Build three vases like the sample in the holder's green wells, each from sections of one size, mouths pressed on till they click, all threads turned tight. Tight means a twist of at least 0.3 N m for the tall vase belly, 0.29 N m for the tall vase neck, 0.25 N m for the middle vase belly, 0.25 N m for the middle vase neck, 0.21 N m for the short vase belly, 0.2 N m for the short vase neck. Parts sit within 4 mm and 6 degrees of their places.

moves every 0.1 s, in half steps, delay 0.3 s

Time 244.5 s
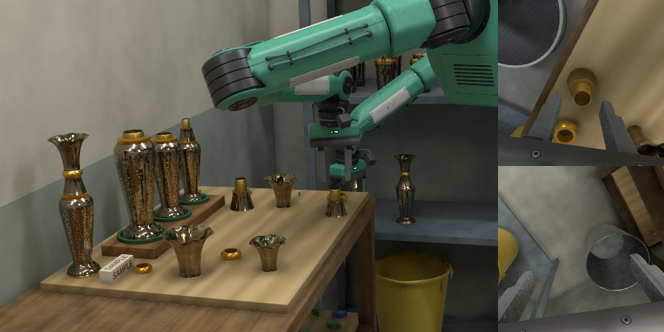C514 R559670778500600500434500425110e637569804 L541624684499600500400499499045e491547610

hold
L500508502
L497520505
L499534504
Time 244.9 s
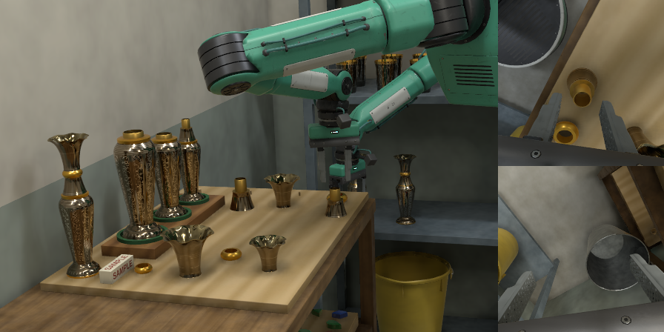C514 R559670778500600500434500425110e637569804 L541624684499600499400499499045e490545611

L500542502
L502536500
L502526500
L502512500
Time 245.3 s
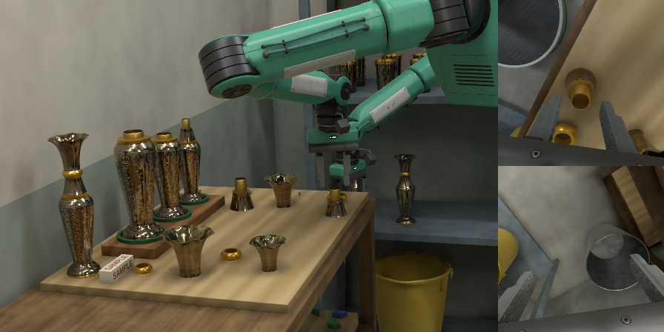C514 R559670778500600500434500425110e637569804 L540629685499600499400499499045e491548613

hold
hold
L502498500500500500460
L502498500500500500460
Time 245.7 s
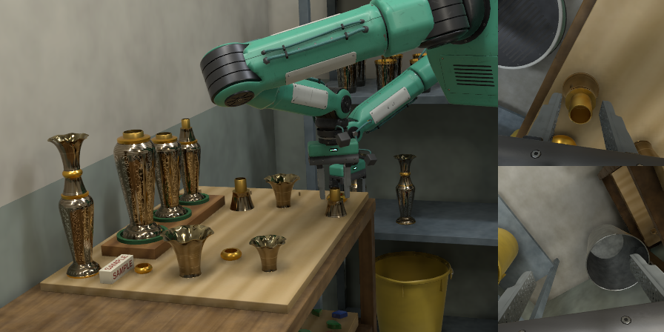C514 R559670778500600500434500425110e637569804 L540634685499600499400499499045e491550613

L502498500500500500470
hold
L502496500
L502484500
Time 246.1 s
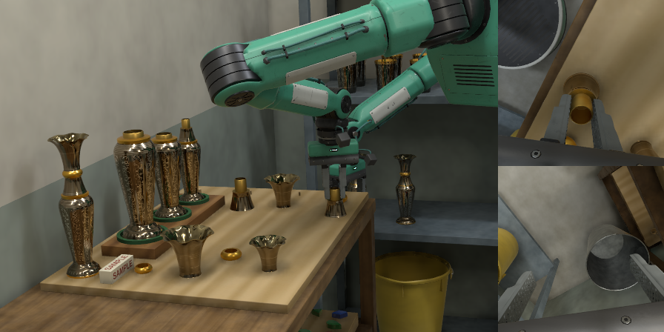C514 R559670778500600500434500425110e637569804 L540634685499600499400499499024e491550613

L502468500
L500446498e496468499
L494426499500496500500
L477414498500488500500
L458414495498480500500
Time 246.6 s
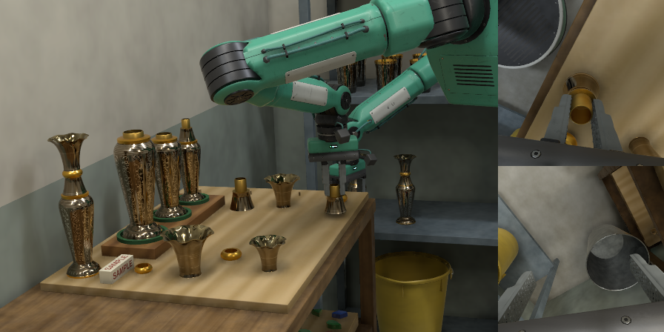C514 R559670778500600500434500425110e637569804 L540630685500600499400500499024e490547612

L438422495498474500500
L426430495500470502500
L418436495500470502500
L414442495500470502500
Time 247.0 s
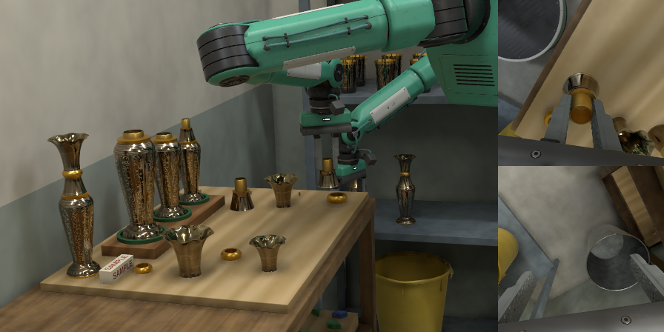C514 R560670778500600500434500425110e637569804 L533612685500600499401500488024e491537604

L410446496498470500500e508470466
L412448496498470500500
L410448496500470502500
L409450494500472502500
